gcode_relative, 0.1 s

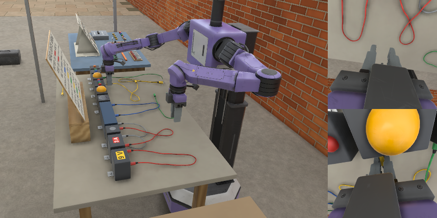R 576 -300 844, 1 1 -100, 3 -100 -1, 11. L 364 359 948, 0 0 -100, 3 -100 0, 30. Base. Camera 744 1380 1569, -27 -84 -47, -96 28 5

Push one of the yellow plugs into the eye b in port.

T1 G91 G1 X2.8 Y-1.3 Z-0.1 A-0.4 B0.3 C-0.4 S0.0
